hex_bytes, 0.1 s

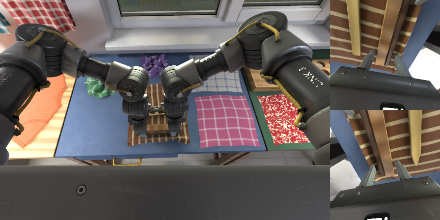R 34 661 268, 0 100 0, -5 0 100, 56. L -93 661 262, 0 100 0, 5 0 -100, 56. Base. Head 0 62. Camera 1473, 0 88 47, 100 0 0

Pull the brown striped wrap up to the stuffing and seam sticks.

7FE8018338008008007EB8048028308008008007DD800800800800800
